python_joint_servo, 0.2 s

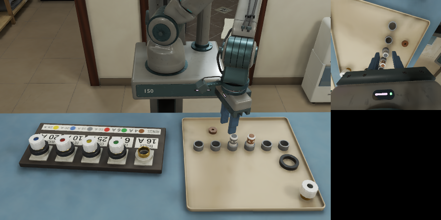R joints -74 41 -70 113 46 60 54, 477 165 102, 1 0 -100, -95 -30 0, 35. Torso joints 472. Base. Camera 1145 -11 710, -77 0 -64, 1 100 -1
arm.servo_j([-1.284, 0.722, -1.229, 1.981, 0.803, 1.039, 0.939])
arm.gripper.move(0.035)
torso.move(0.472)
base.move(0.000, 0.000, 0.000)

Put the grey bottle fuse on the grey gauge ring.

arm.servo_j([-1.294, 0.745, -1.176, 1.976, 0.830, 1.009, 0.929])
